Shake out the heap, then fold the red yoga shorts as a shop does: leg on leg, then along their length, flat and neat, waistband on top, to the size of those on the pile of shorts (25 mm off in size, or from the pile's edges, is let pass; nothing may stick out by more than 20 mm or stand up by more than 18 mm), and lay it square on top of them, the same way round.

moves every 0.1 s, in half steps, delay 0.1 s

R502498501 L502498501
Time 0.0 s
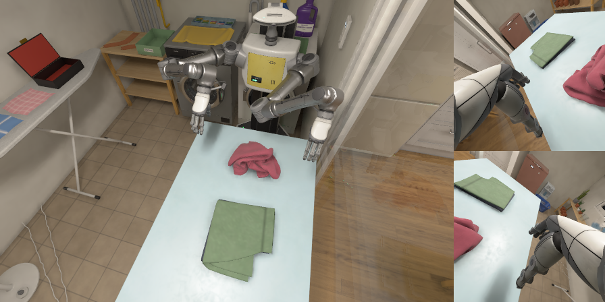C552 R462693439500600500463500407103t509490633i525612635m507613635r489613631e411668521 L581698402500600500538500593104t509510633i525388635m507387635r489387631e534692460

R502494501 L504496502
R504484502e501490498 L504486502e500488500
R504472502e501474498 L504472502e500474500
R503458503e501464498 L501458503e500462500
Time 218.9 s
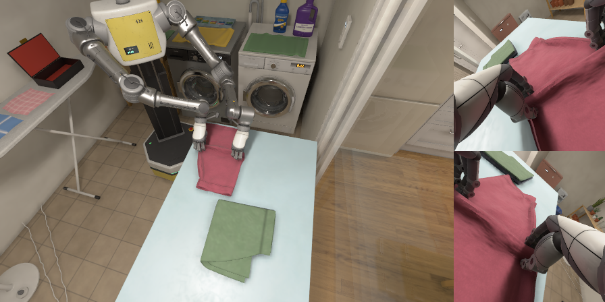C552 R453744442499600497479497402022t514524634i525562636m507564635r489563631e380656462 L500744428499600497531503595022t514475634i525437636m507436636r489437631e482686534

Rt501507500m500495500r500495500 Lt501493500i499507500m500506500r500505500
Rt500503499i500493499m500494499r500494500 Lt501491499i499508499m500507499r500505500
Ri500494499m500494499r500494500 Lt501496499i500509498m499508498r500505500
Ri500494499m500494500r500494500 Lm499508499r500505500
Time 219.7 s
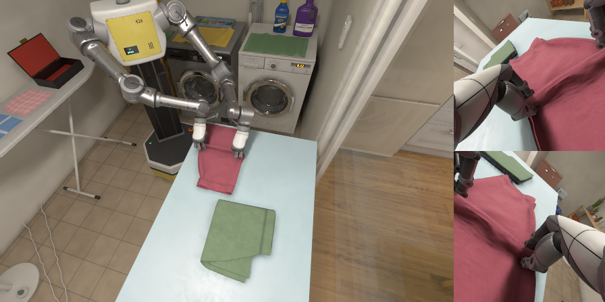C552 R453744442499600497479497402010t515527635i525552635m507555636r489552632e380656462 L500744428499600497531503595007t515469634i524447635m507446635r489448632e482686534

Rt505539484i495481490m499489494 Lt505462484i496520490
Rt504538485 Lt505463484i497521490m499510495
Rt504537484m499488494 Lt505462484i494521490m499511495
Rt504537484 Lt505461483m499512494
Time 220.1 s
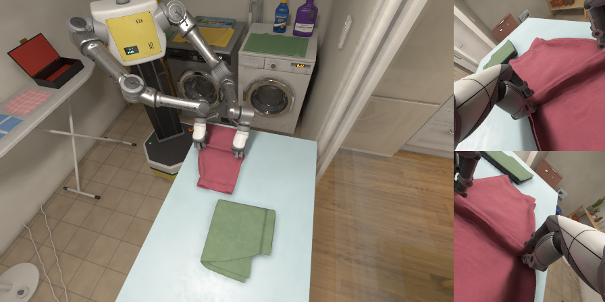C552 R453744442499600497479497402003t516533634i525551635m505554635r489552632e380656463 L500744428499600497531503595004t516467634i524448635m505446635r489447632e482686534

Rt504537484 Lt505460483m500512494
Rt504537484 Lt505460483m500513494
Rt505537484 Lt505460483
Rt505537484 Lt505459483
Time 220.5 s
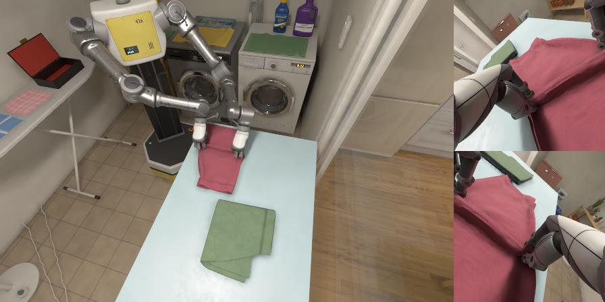C552 R453744442499600497479497402003t516533634i525551635m505554635r489552632e380656463 L500744428499600497531503595003t516467634i525449635m509447635r489447632e482686534

Rt505537484 Lt505459482
Rt505537484 Lt505458482
Rt505537484 Lt505458482
Rt505537484 Lt505458482
Rt505537484 Lt505458482
Rt505537484 Lt505458482
Rt505537484 Lt505458482
Rt505537484m501487494 Lt505458482
Rt505537484 Lt505458482
Rt505537484 Lt505458481
Rt505538484 Lt506458481
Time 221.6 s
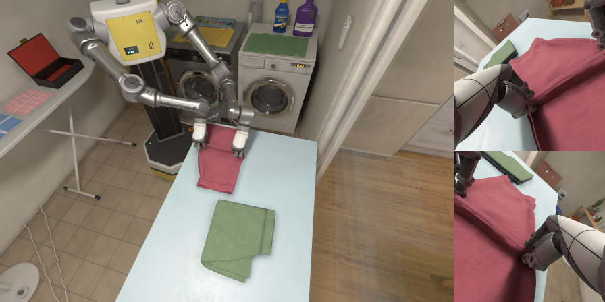C552 R453744442499600497479497402003t516533634i525552635m503553636r489551632e380656463 L500744428499600497531503595003t516467635i525448635m509447636r489447632e482686534

Rt505538484 Lt506458481
Rt505538484 Lt506458481
Rt505538484 Lt506458481
Rt505538484 Lt506458481
Rt505538484 Lt506458481
Rt505538484 Lt506458481
Rt505538484 Lt506458481
Rt505538484 Lt506458481
Rt505538484 L497502501t506458481
R495494502t505538484 L497494501t506458481
R495484502t505538484 L497484501t506458481
R496472500t505538483 L497472501t506458481
R497464501t505537483 L497462501t506458481
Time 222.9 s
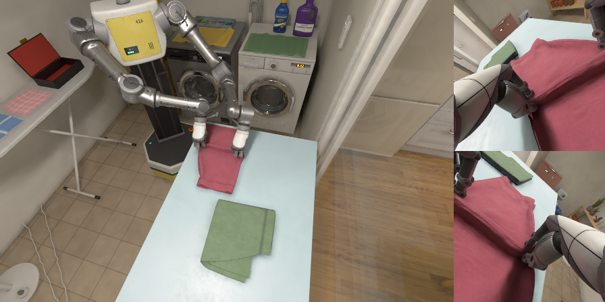C552 R453742442499600497479497402002t516534634i525552635m503553636r489551632e379655461 L500742428499600498531503595003t516467635i525449635m509447636r489447632e482686535

R497458501t505537484e496484488 L497456503t505458481
R497456503t505537484e495484487 L497454503t505458481
R495454502503500499500t505537484e493482484 L497454501t505458481
R496454500t505537484e495480485 L500454500t505458481
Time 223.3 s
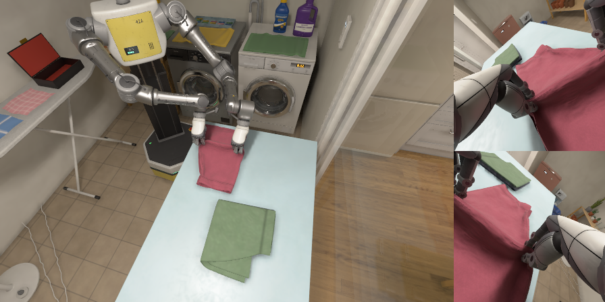C552 R453733442500600497479497402002t516534634i525552635m502553636r489551632e378652458 L500733428499600497531503595003t516467635i525449635m509447636r489447632e484684536

R497456501t505537484 L500454500t505458481
R497456501t505537484 L499454502503500499500t505458481
R497458501t505537484 L497456501t505458481
R495462502t505537484 L497460501t505458481
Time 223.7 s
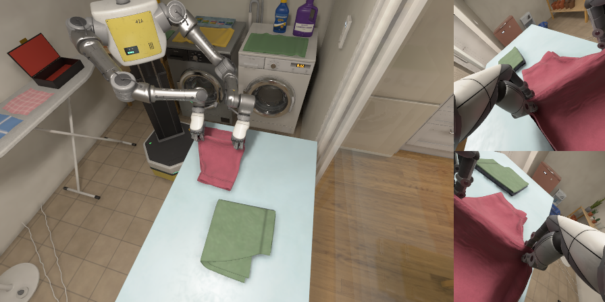C552 R453724442500600498479498402002t516534634i525552635m503553636r489551632e377647454 L500724428500600498531502595003t516467635i525449635m509447636r489447632e487682536

R496468500t505537484 L497468501t505458481
R496472500t505537484 L497472501t505458481
R497484501t505537484 L497482501t505458481
R497492501t505537484 Lt505458481
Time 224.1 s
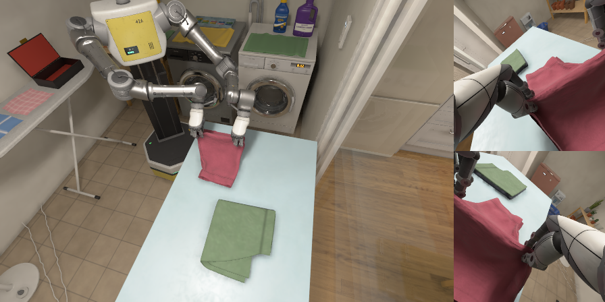C552 R453718442500600498479498402002t516534634i525552635m502553636r489551632e376643452 L500718428500600498531502595003t516467635i525449635m509447636r489447632e489680536

Rt505537484 Lt505458481
Rt505537484 Lt505458481
Rt505537484 Lt505458481
Rt505537484 Lt505458481
R497490503t505537484 L497488501t505458481
R497476503502500501500t505537484e508474497 L499474502500502500500t505458481
R497462503t505537484e507464494 L499462502t505458481
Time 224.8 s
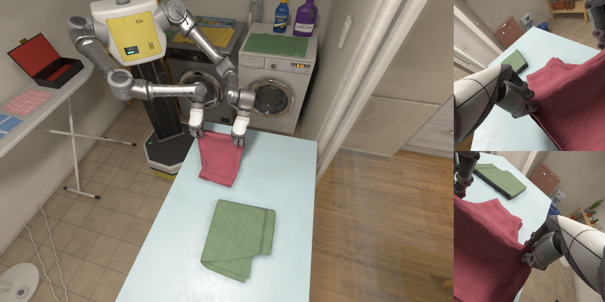C552 R453718442500600498479498402002t516534634i525552635m502553636r489551632e376642452 L500717428499600498531502595003t516467635i525449635m509447636r489447632e489680536

R497456501t505537484 L499456502t505458481
R496454500t505537484 L497454503503500499500t505458481
R496454500503500499500t505537484 L497452501t505458481
R497452501t505537484 L497450501t505458481
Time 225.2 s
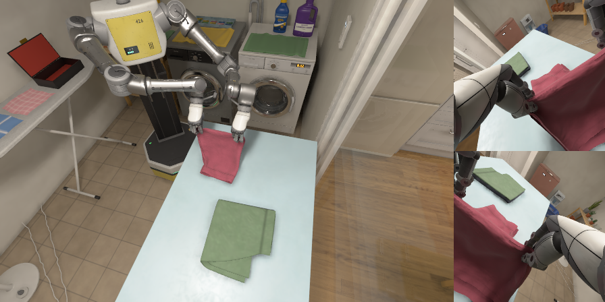C552 R453709442500600499479499402002t516534634i525552635m502553636r489551632e376635450 L500710428499600499532501595003t516467635i525449635m509447636r489447632e491677535

R497452501t505537484 L497450501t505458481
R497450503t505537484 L497450501t505458481
R495450502t505537484 L497450501t505458481
R496450500t505537484 L497448501t505458481
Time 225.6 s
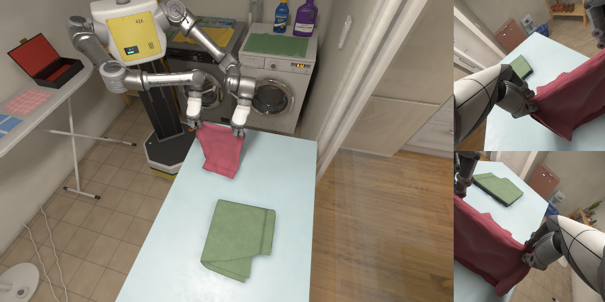C552 R453700442500600500479500402002t516534634i525552635m502553636r489551632e376629448 L500700428500600499532501595003t516467635i525449635m509447636r489447632e493673534

R496450500t505537484e502460496 L497448501t505458481
R495450496500498500500t505537484e502454496 L497450501501498498500t505458481
R493448491500496500500t505537484 L496448498500496500500t505458481
R491448485500494500500t505537484 L496446498500494500500t505458481
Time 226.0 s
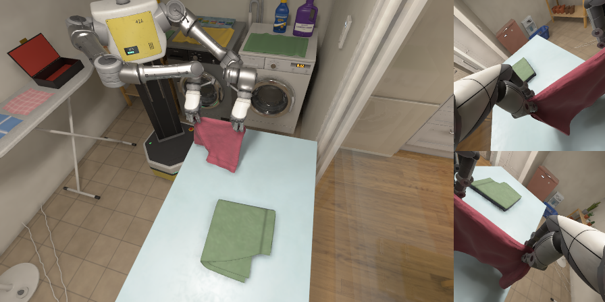C552 R453690442500600500479500402002t516534634i525552635m502553636r489551632e375621447 L500690428500600500531500595003t516467635i525449635m509447636r489447632e495669532

R489450480499490502500t505537484 L495448496500490500500t505458481
R490454476499488502500t505537484 L494452493498488499500t505458481
R489458474500488500500t505537484 L494458493498488499500t505458481
R488466471498488499500t505537484 L494466493497488501500t505458481
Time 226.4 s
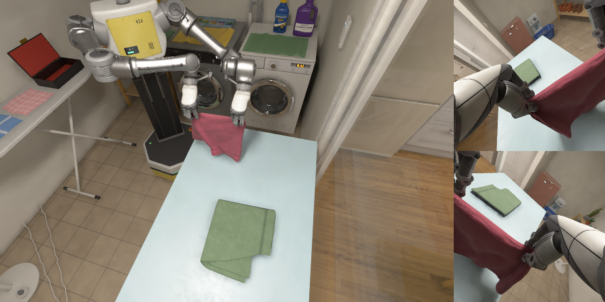C552 R452680437499600499486499401002t516534634i525552635m502553636r489551632e372614444 L500680427500600499525501597003t516467635i525449635m509447636r489447632e496665530

R488476471498488499500t505537484 L493474491497488501500t505458481
R487482469500488500500t505537484 L491482490498488499500t505458481
R484486465500486500500t505537484 L488486488500488500500t505458482
R481488462498486499500t505537484 L486488488500486500500t505458482
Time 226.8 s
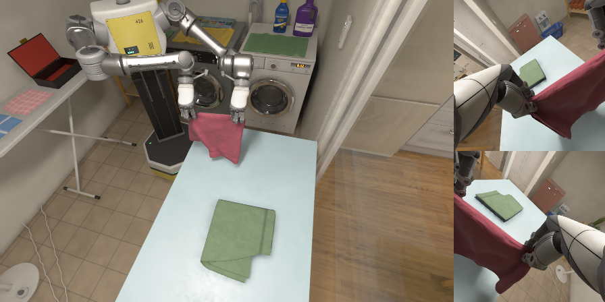C552 R450675431500600499495499400002t516534634i525552635m502553636r488551632e367610441 L499674424500600498516503599003t516467635i525449635m509447636r489447632e496664527

R479490461498486499500t505537484 L483486484498486499500t505458481
R476488458498484499500t505537484 L479486483498486499500t506458481
R474490453498484499500t505537484 L475488481498484499500t506458481
R473492450498484499500t505537484 L473490480498484499500t506458481
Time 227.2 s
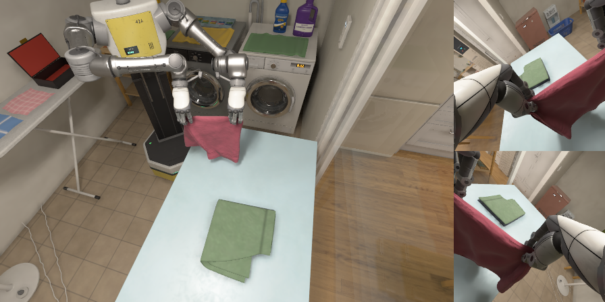C552 R447672422500600497506497400002t516534634i525552635m502553636r488551632e359608437 L496672421499600497505503600003t516466635i525449635m509446636r489447632e494664524

R471492449498484499500t505537484 L471492477498484499500t506458481
R470490447498482499500t505537484 L469490476498482499500t506458481
R469492444498482499500t505537484e451512482 L467490475499482497500t506458481
R468492441498482499500t505537484 L465492475499482497500t506458481
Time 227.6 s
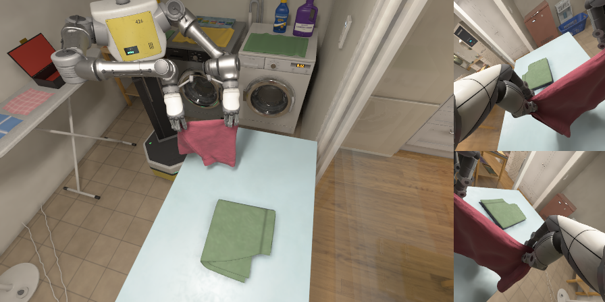C552 R441671411500600496518496402002t516534634i525552635m502554636r488551632e350607433 L490671416500600496493504600002t516466635i525449635m509446636r489447632e490665519

R468494441500482500500t505537484 L463492474498482499500t506458481
R468494441500482500500t505537484 L463492474498482499500t506458481
R468494441498482499500t505537484 L463492474498482499500t506458481
R468494441498482499500t505537484 L461494473498482499500t506458481
